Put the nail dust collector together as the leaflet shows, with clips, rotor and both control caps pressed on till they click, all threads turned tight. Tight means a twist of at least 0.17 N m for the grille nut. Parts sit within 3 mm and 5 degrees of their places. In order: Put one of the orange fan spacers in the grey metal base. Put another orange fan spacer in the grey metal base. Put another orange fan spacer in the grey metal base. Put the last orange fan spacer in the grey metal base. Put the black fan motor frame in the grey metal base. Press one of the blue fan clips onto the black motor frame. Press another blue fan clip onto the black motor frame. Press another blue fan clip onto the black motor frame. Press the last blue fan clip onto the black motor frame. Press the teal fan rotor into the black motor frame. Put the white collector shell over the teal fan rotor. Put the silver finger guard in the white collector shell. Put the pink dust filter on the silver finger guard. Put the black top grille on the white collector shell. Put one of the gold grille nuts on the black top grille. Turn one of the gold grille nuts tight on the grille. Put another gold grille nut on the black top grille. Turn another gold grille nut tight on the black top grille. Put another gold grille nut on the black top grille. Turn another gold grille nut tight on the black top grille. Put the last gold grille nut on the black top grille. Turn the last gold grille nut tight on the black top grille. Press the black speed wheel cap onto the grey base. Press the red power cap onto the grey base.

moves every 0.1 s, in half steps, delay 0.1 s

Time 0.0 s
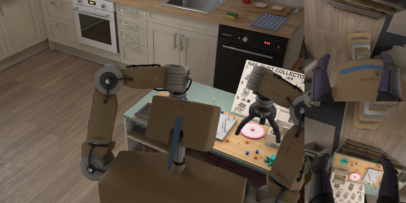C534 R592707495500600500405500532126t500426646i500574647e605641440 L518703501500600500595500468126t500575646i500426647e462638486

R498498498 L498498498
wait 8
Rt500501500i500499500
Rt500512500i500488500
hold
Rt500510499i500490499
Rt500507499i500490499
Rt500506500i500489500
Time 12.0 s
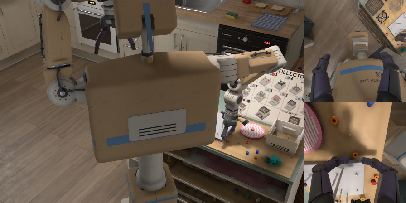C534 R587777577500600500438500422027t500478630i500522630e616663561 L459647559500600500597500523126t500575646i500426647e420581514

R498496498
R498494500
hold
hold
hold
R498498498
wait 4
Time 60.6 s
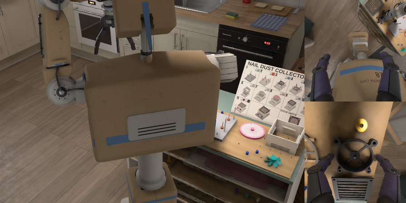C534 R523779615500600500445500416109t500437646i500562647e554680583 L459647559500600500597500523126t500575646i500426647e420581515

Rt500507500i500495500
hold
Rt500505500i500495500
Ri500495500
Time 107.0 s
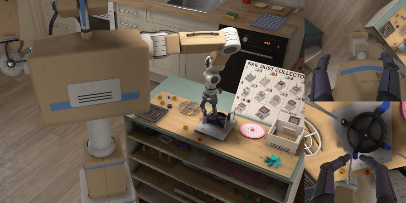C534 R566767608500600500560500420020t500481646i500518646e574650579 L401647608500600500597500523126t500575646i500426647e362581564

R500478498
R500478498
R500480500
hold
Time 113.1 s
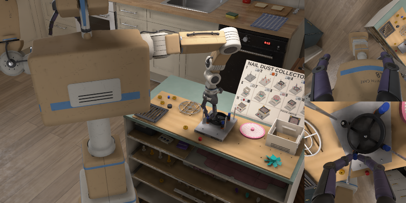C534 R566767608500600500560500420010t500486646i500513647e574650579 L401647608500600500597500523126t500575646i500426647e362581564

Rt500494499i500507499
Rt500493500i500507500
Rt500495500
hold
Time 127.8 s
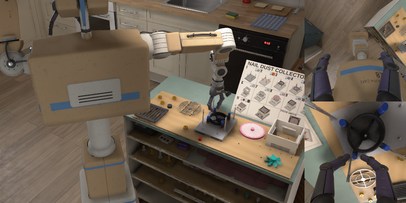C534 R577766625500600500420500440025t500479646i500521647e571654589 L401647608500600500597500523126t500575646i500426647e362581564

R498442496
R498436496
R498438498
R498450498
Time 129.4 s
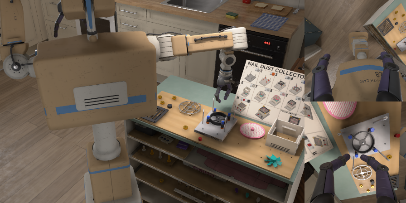C534 R586748617500600500420500440025t500479646i500521647e580646575 L410647601500600500597500523126t500575646i500426647e370581558

B463473500
B461472500
B459471500
B457470500
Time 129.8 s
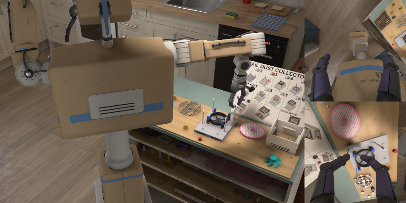C534 R601748604500600500420500440025t500479646i500521647e595646562 L426647587500600500597500523126t500575646i500426647e384581545

B456468500
B457469500
B460471499
B462473499
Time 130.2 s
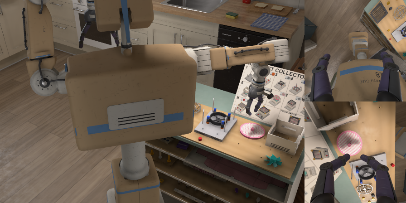C534 R619748589500600500420500440025t500479646i500521647e613646547 L443647572500600500597500523126t500575646i500426647e402581530

B466476500
B469478500
B474481500
B479485500
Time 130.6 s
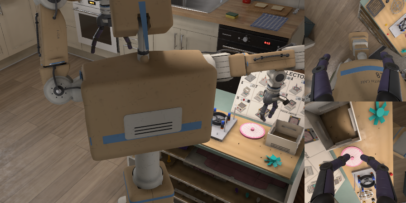C534 R632748577500600500420500440025t500479646i500521647e627646534 L456647560500600500597500523126t500575646i500426647e415581518

B486490500
B492494500
hold
hold
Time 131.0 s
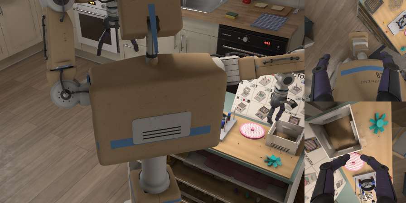C534 R638748572500600500420500440025t500479646i500521647e633646529 L462647556500600500597500523126t500575646i500426647e422581512

hold
hold
hold
hold
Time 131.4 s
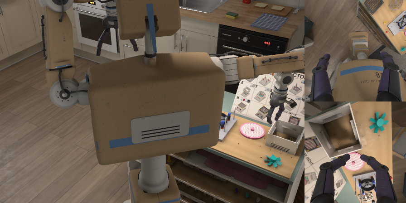C534 R637748573500600500420500440025t500479646i500521647e633646529 L461647556500600500597500523126t500575646i500426647e422581512

hold
hold
R496492494t500497500i500503500
R496492486t500493500i500507500 L498498496
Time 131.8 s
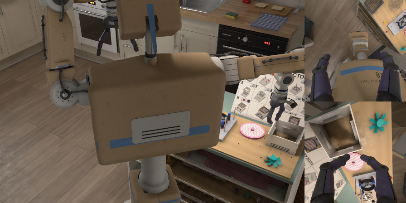C534 R637748573500600500420500440025t500479646i500521647e633646529 L461647556500600500597500523126t500575646i500426647e422581512

R496504466t500493500
R493522446
R489536428
R489544416
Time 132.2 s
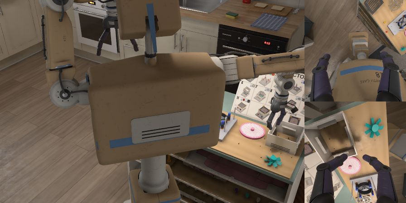C534 R636751564500600500420500440039t500472646i500527647e634644525 L461647556500600500597500523126t500575646i500426647e422581512

R489546412
R487544416
R489540424
R491532440
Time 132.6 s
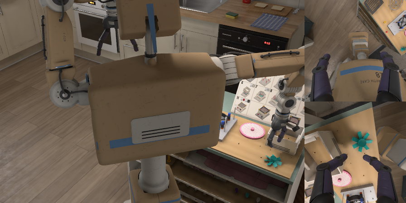C534 R634762546500600499420500440039t500471646i500528647e634642521 L461647556500600500597500523126t500575646i500426647e422581512

R494524464
R498516482
R498508492
hold
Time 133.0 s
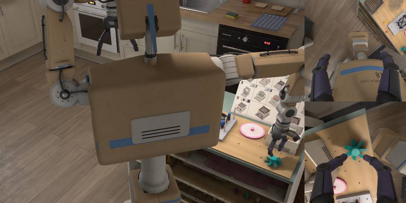C534 R633768539500600500420499440040t500471646i500528647e634644522 L461647556500600500597500523126t500575646i500426647e422581512

hold
hold
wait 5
R496510500
R494522500
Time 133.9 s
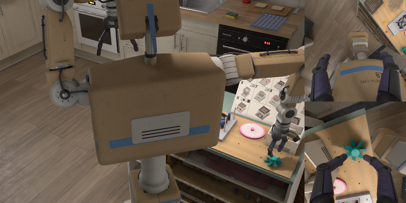C534 R633768539500600500420500440040t500471646i500528647e634644522 L461647556500600500597500523126t500575646i500426647e422581512

R496528500
R498530500
R498524496
R498514496
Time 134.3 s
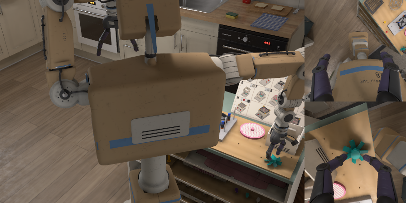C534 R632775540499600499420499440040t500471646i500528647e634649527 L461647556500600500597500523126t500575646i500426647e422581512

hold
hold
hold
Rt500506500i500495500
hold
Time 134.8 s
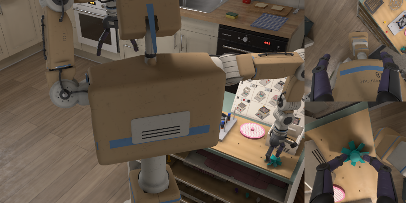C534 R632777540500600500420500440040t500471646i500528647e633651529 L461647556500600500597500523126t500575646i500426647e422581512

Rt500506500i500495500
Rt500506500i500495500
Rt500506500i500495500
Rt500506500i500495500
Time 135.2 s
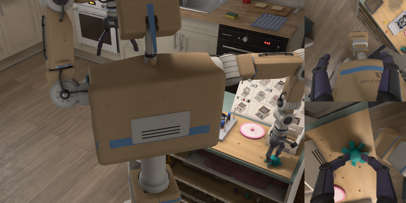C534 R632777540500600500420500440027t500479646i500522647e633651529 L461647556500600500597500523126t500575646i500426647e422581512

Rt500503499i500496499
R498498498t500505498i500491497
Rt500508496i500486495
Rt500509496i500486495
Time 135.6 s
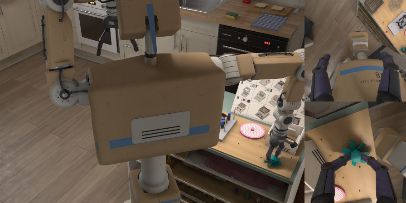C534 R632777540500600500420500440023t500481646i500521647e633651529 L461647556500600500597500523126t500575646i500426647e422581512

Rt500510496i500485495
hold
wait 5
R500486496
R498474498
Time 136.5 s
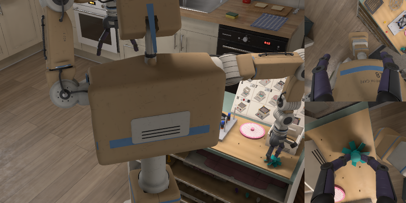C534 R632777540500600500420500440022t500481646i500521647e633651529 L461647556500600500597500523126t500575646i500426647e422581512

R492464506
R484460518
R467456542
R451454563
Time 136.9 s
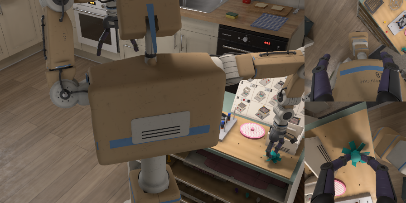C534 R631770542500600500420500440022t500481646i500520647e634646525 L461647556500600500597500523126t500575646i500426647e422581512

R441450575
R437448581
R437448581
R435446583
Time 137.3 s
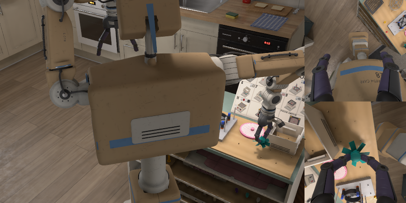C534 R619760558500600500420500440022t500481646i500520647e634646527 L461647556500600500597500523126t500575646i500426647e422581512

R435446583
R433446585
R433456585
R429468589
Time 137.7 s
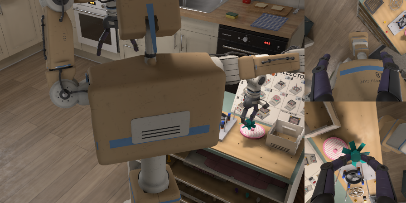C534 R606748576500600500420500440022t500481646i500520647e631651538 L461647556500600500597500523126t500575646i500426647e422581512

R429482589e447524593
R429490589e437514595
R433492583e435500583
R439494573e433492575
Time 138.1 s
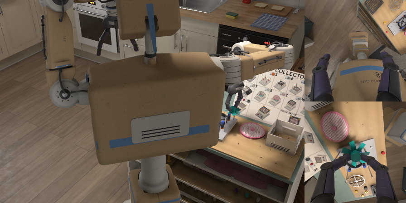C534 R591744597499600499420499440022t500481646i500520647e620656558 L461647556500600500597500523126t500575646i500426647e422581512

R457506553e443492557
R474524534e460504535
R486544516
R496554502
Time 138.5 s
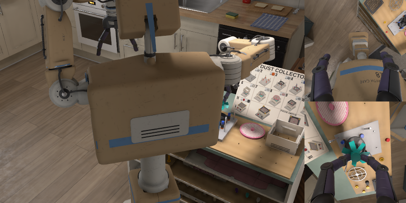C534 R581747610500600499420499440022t500481646i500520647e608655570 L461647556500600500597500523126t500575646i500426647e422581512

R500546496
R498530496
R498514496
hold
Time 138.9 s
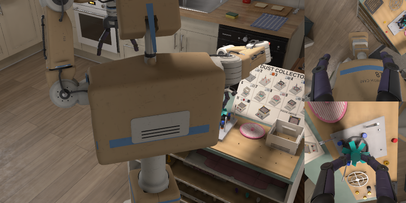C534 R581757611500600499420499440022t500481646i500520647e605660572 L462647556500600500597500523126t500575646i500426647e422581512

hold
hold
hold
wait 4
R498510498
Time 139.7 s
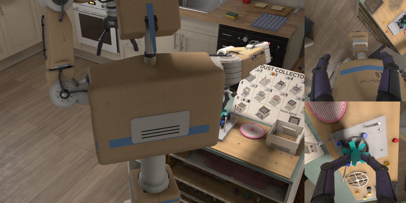C534 R581758611500600500420500440022t500481646i500520647e605661571 L461647556500600500597500523126t500575646i500426647e422581512

R496524498
R496528498
R496526496
R498518496
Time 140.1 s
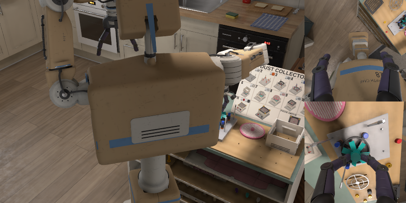C534 R580763611500600499420499440022t500481646i500520647e603663572 L461647556500600500597500523126t500575646i500426647e422581512

R498512496
hold
hold
R500496498
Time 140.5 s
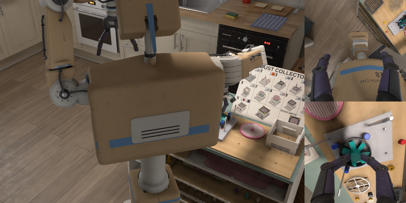C534 R580766611500600500420499440022t500481646i500520647e602665572 L461647556500600500597500523126t500575646i500426647e422581512

hold
Rt500512496i500481493
Rt500521491i500469485
R498498496t500529485i500458475
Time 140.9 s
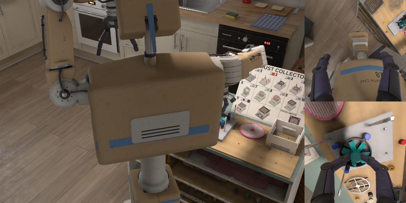C534 R580766611500600500420500440022t500481646i500520646e602665572 L461647556500600500597500523126t500575646i500426647e422581512

R498502496
R498508498
R498512498
R500514496
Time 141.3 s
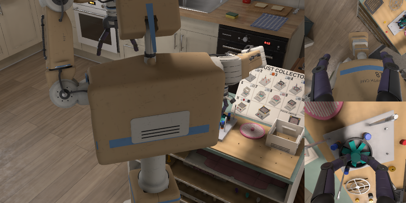C534 R580768611500600500420500440020t500482645i500520646e602666572 L461647556500600500597500523126t500575646i500426647e422581512

R498516496
R498520496
hold
hold
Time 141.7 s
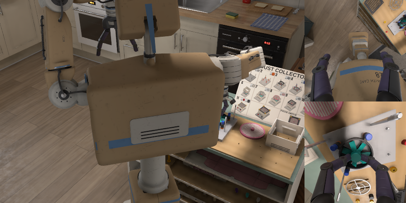C534 R581769611500600500420500440020t500483645i500520646e601667573 L461647555500600500597500523126t500575646i500426647e423581512

R498510496
R498502496
R498496496
R498490496
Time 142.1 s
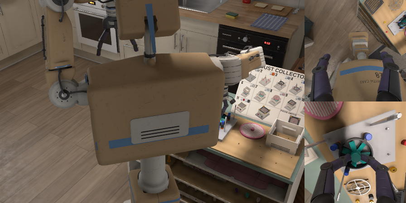C534 R580769611500600500420500440020t500483645i500520646e601667573 L461647556500600500597500523126t500575646i500426647e423581512

R498490496
hold
hold
hold
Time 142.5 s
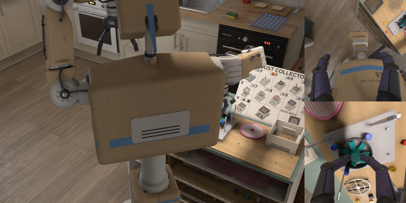C534 R581768611500600500420500440020t500482645i500519646e601667572 L462647556500600500597500523126t500575646i500426647e422581512

Rt500523490i500468485
Rt500508497i500488496
Rt500499500i500501500
Rt500497500i500503500
Rt500496500i500505500
Rt500492500i500507500
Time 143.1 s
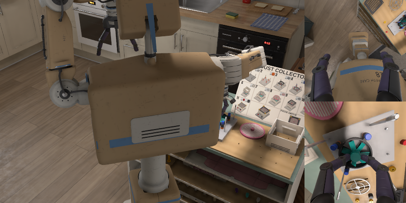C534 R580768611500600500420500440026t500479646i500522646e602666572 L461647556500600500597500523126t500575646i500426647e422581512

Ri500505500
hold
hold
hold
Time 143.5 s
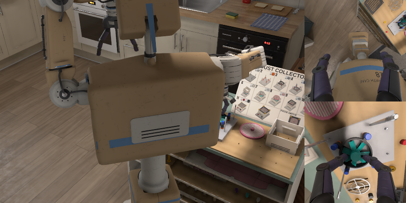C534 R580768611500600500420500440039t500472646i500528646e602666572 L461647556500600500597500523126t500575646i500426647e422581512

R500492496
R500478496
R504460494
R518438488500498500500
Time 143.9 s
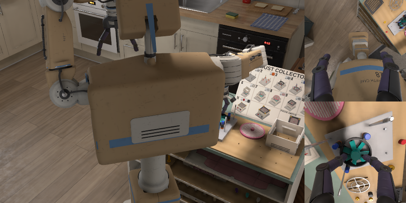C534 R581765611500600500420500440040t500471646i500528646e602665572 L461647556500600500597500523126t500575646i500426647e422581512

R534422480500494500500
R546434473500492500500
R558458469498492500500
R575480461498490500500
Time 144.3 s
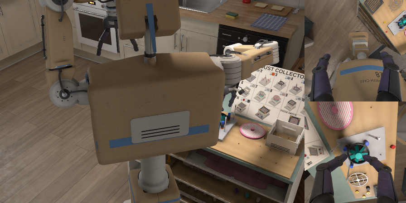C534 R589752607500600500423500436040t500471646i500528646e612658566 L461647556500600500597500523126t500575646i500426647e422581512

R591492453500488500500
R599496447500488500500
R599496447500486500500
R601496447500486500500
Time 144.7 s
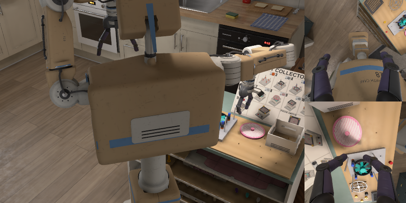C534 R610750597499600500429500430040t500471646i500528646e623655554 L462647556500600500597500523126t500575646i500426647e422581512

R599496447500486498500
R601496447500486498500
R599496449500488500500
R601496447500488500500
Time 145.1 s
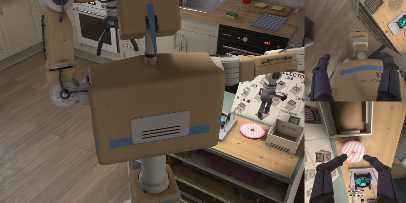C534 R632750585499600500437500422040t500471646i500528646e630652541 L461647556500600500597500523126t500575646i500426647e422581512

R595494451500486498500
R583494457500488498500
R562496467500492498500
R536504478
